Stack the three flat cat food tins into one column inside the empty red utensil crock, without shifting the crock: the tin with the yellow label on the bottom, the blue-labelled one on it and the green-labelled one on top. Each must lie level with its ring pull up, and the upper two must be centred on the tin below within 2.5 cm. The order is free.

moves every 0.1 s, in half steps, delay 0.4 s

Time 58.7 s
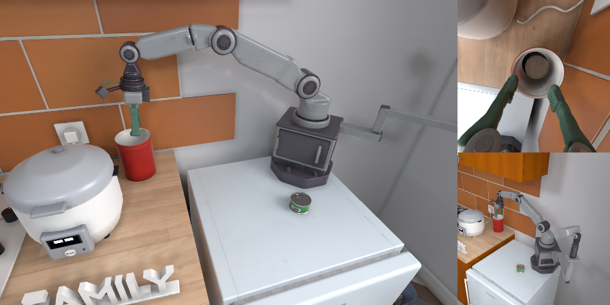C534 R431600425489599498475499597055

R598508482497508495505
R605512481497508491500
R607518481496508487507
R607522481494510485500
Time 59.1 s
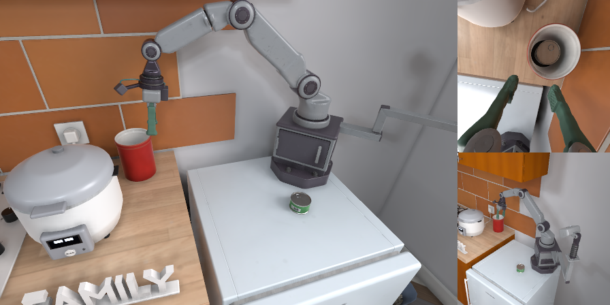C534 R446598423487599497479501598055

R607526481495510483505
R607528481495508479500
R605530481498508477506
R603534480498508475500
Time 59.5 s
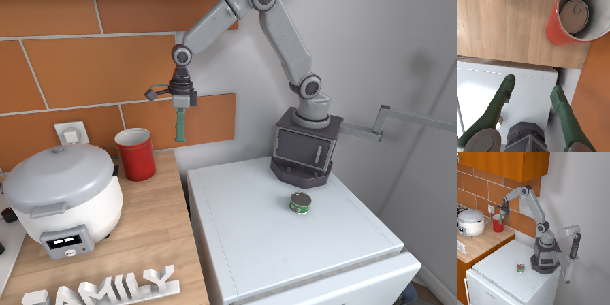C534 R468600418492600494486505599066

R605536481497508471505
R603538480497508471500
R601540480499508469500
R600544482499508467500
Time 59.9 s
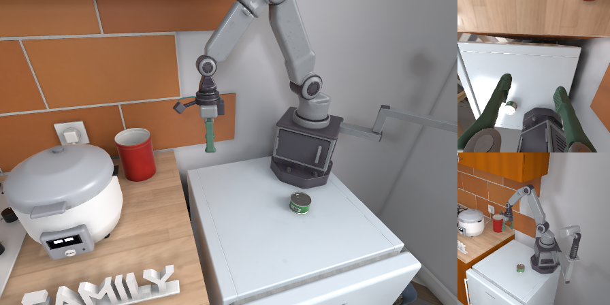C534 R491606414505599492494509599077

R598546482499508467500
R596548481501508468500
R594550481502506466503
R592554483502506466503
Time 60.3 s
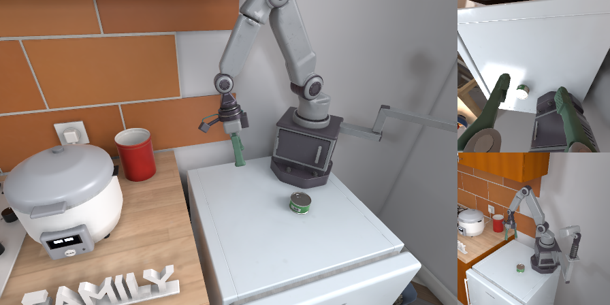C534 R514615410526596489502510599082

R590556484503504468500
R580554485505504470500
R567550487504504474500
R548538492503502482500
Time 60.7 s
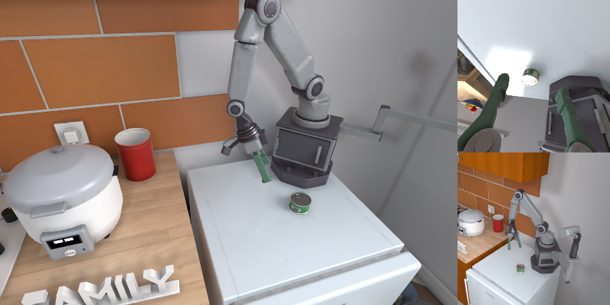C534 R535626406548587489510507599085

R527524494502500488500
R513512496
hold
hold
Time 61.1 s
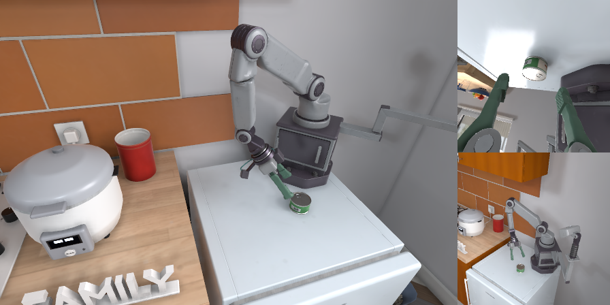C534 R552637404564576491514500599085

hold
hold
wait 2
R504512501498502500495
R508524501498502500489
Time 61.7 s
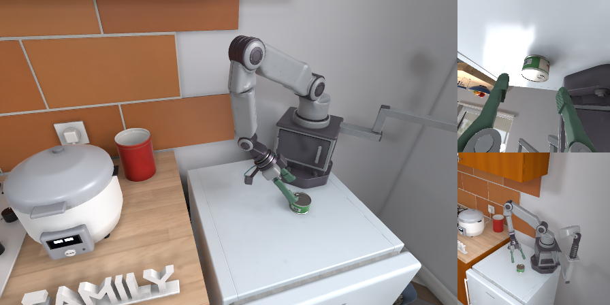C534 R554639403567574491514499599085

R512534502500502500500
R514540500
R512536498500502500500
R509528497
R504518499
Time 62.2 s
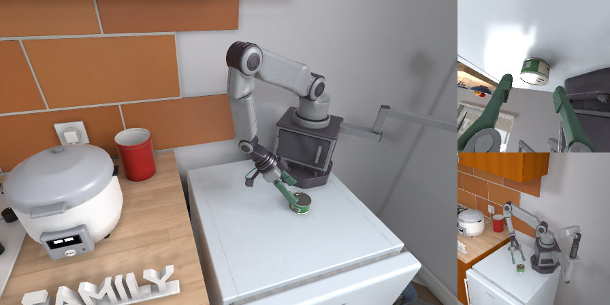C534 R555643403567574490515500599074

R502512498
hold
hold
R500500500500502500474
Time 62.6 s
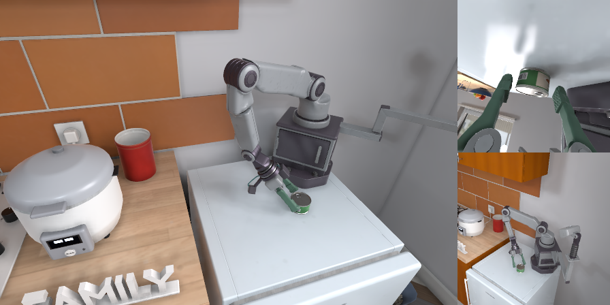C534 R558650403567574490516500599074

hold
R502500500500500500500
hold
hold
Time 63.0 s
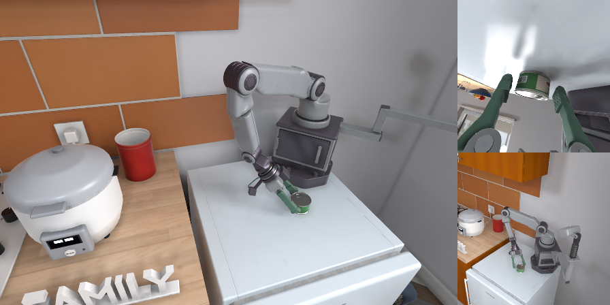C534 R558651403567574490516500599074

hold
R500498500500500500524
hold
hold
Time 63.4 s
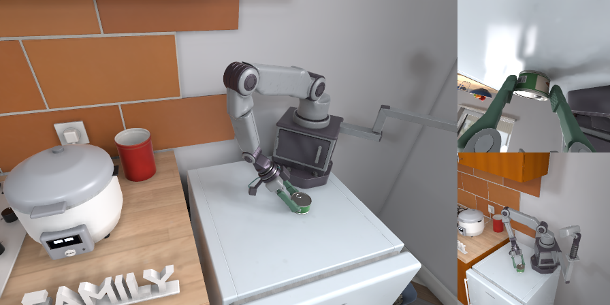C534 R558651403567574489516500599059

hold
R498498502
R496490501
R494478501
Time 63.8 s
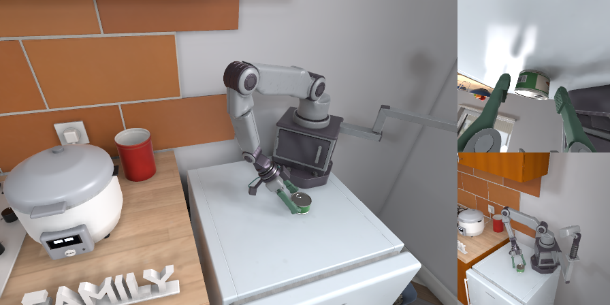C534 R558651403567574489516500599084

R489466502
R487460504
R489460502
R492468501
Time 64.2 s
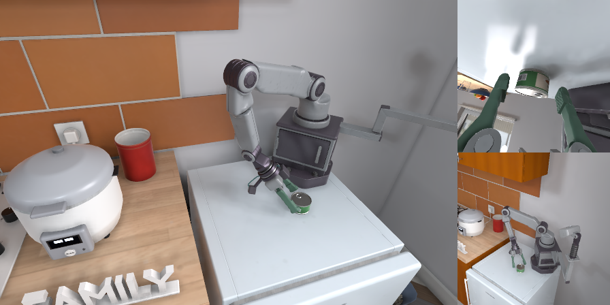C534 R558649403567574489516500599084

R496480501
R498490502
hold
hold
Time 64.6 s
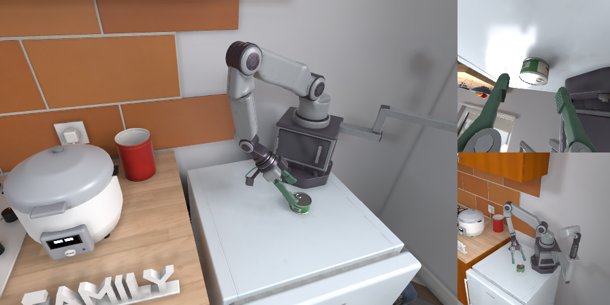C534 R555641403566574489516500599084

hold
hold
hold
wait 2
R500512498500500500496
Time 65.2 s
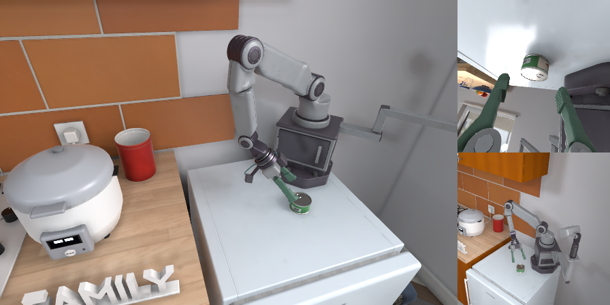C534 R555639404567574489516500599084

R503524496500498500490
R507536495
R509542495500498502500
R509538497
R506530499
R504520499
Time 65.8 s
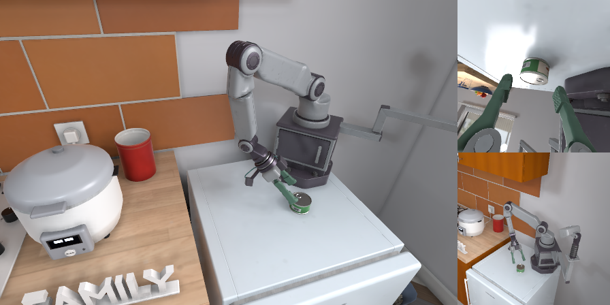C534 R555642403567574490515500599074

R504510499
R502504498
R500502500
hold
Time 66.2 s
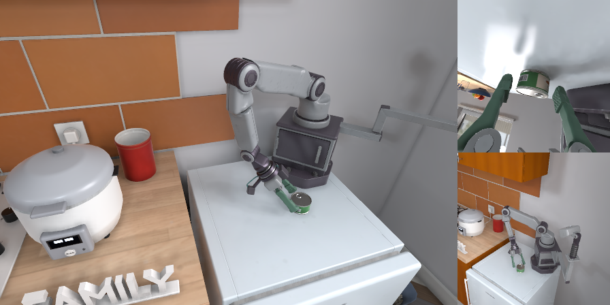C534 R557650403567574490515500599074

R500500500500500500474
hold
hold
hold
